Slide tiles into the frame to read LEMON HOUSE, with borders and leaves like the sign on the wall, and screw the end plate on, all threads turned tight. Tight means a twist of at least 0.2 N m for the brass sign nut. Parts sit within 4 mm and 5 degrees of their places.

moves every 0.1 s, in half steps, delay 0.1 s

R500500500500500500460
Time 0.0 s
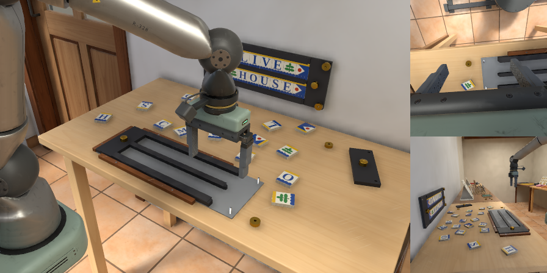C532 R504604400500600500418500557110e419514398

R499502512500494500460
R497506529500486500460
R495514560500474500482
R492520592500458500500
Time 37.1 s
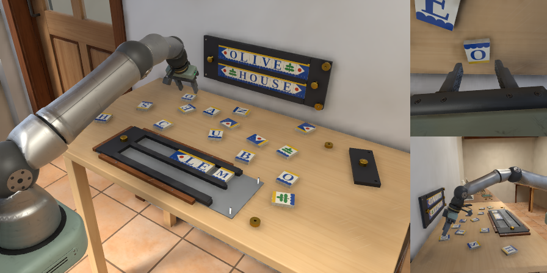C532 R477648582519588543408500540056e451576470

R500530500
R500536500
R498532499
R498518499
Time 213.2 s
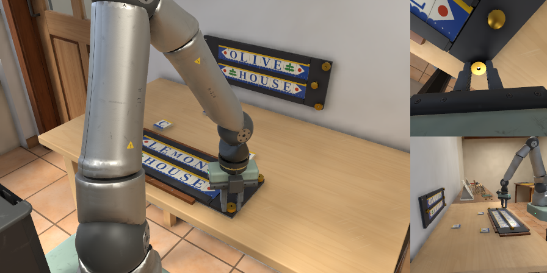C532 R514652420500600500600500503025e469520392

R500500500500612500500
R500500500500602500500
R500500500500588500500
R500500500500570500500e469516527
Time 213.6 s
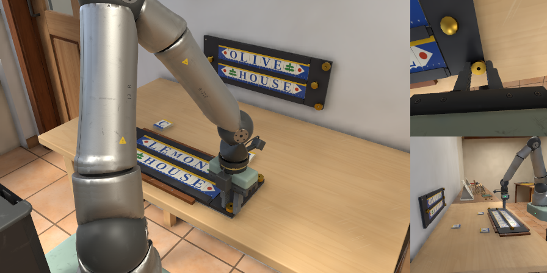C532 R514652420500600500571500429025e462523398

R500500500500554500500e463520533
R500500500500530500500
hold
hold
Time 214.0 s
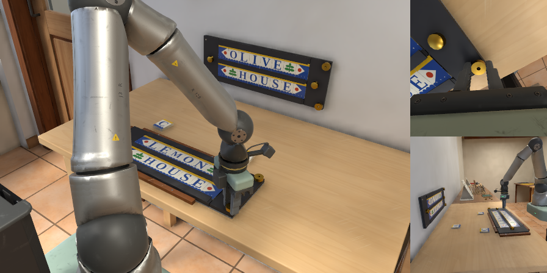C532 R514652420500600500544500410025e456526404

R500500500500486500511
R500500500500468500500
R500500500500440500500
R500500500498414499500
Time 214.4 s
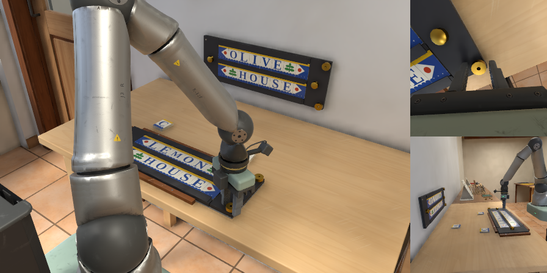C532 R514652420500600500559500419036e457525403

R500500500500404500500
R500500500500404500500
R500498500500402500500
R500498500500402500500
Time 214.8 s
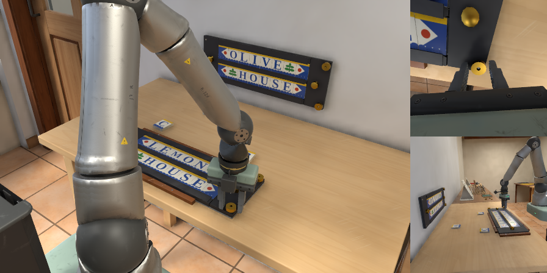C532 R514652420500600500598500480036e463522397

R500500500500404500500
R500500500500404500500
R500500500500410500500
R500500500500424500500
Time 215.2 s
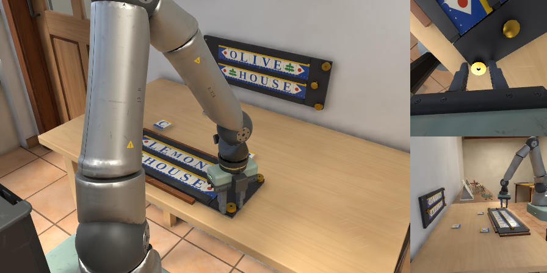C532 R514652420500600500585500552036e469520392

R500500500499458502500
R500500500499486502500
hold
hold
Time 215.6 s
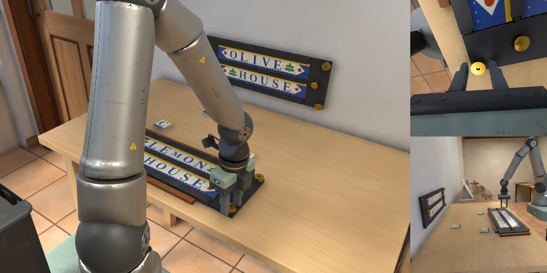C532 R514652420500600500567500574036e471519391

R500500500500536500464
R500500500500562500500
R500500500500542500500
R500500500500516500500
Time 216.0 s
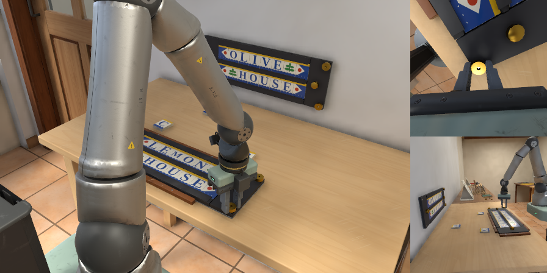C532 R514652420500600500585500553024e470520392

hold
hold
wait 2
R500500500500524500500
R500500500500546500500
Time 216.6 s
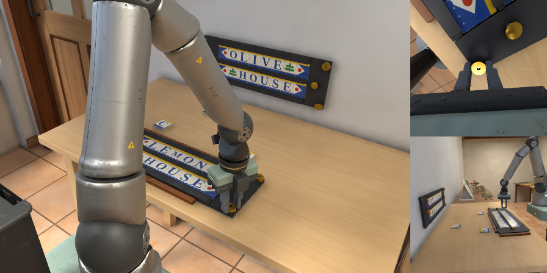C532 R514652420500600500587500550024e470520392

R500500500500534500500
hold
hold
R500500500500502500536
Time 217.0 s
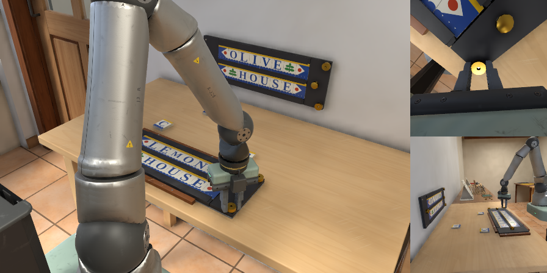C532 R514652420500600500595500531024e468520393

hold
hold
hold
R500498500
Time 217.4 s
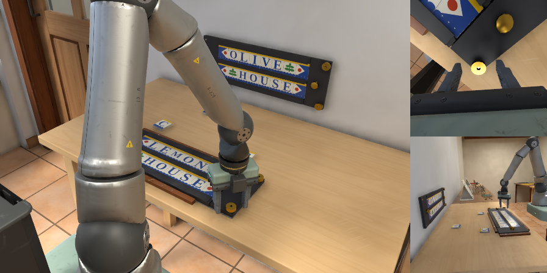C532 R514652420500600500595500530060e468520393

R500484500
R502464501
R512434504501488498500
R529410508500472500500
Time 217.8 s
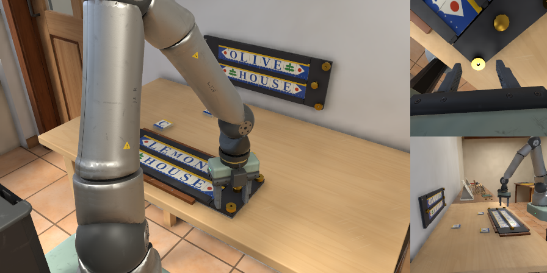C532 R514646420500600500595500532060e467519389

R551404514500450500500
R570410519500430500500
R576416521500424500500
R571424520498430499500
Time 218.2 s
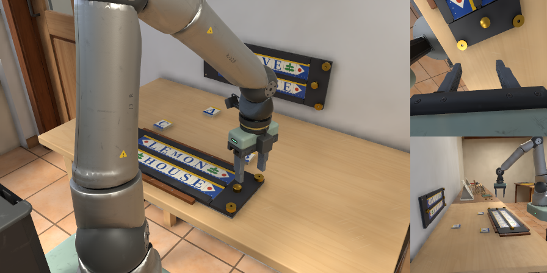C532 R524628423500600501578500562060e468515377

R553444515498448499500
R533466508499466502500
R515484503500484500500
R506496502500496500500
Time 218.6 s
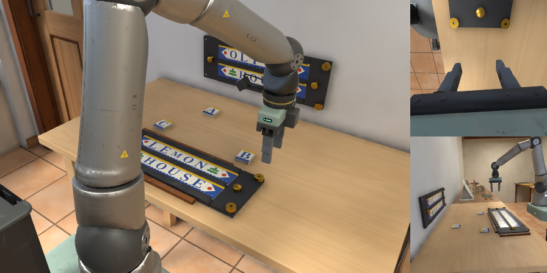C532 R536615426500600500546500589060e471515378

R500500500
hold
hold
hold
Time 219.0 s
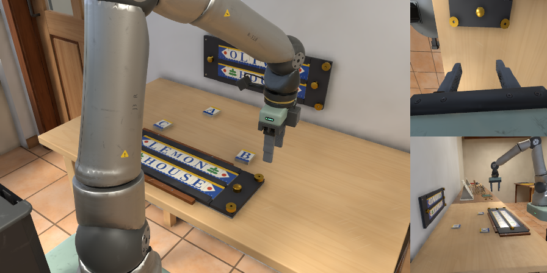C532 R536614426500600500545500589060e471515379

hold
hold
hold
hold
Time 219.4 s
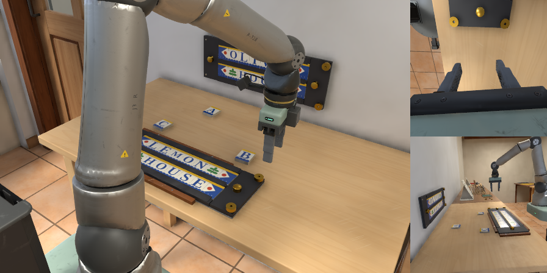C532 R536615426500600500545500589060e471515379

hold
hold
hold
hold
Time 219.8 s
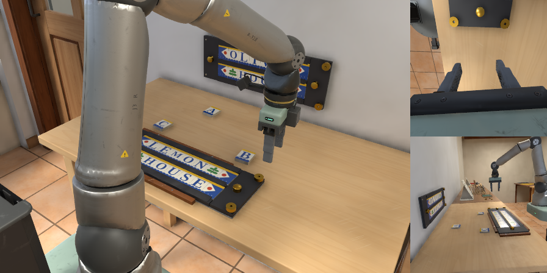C532 R536615426500600500545500589060e471515379

done
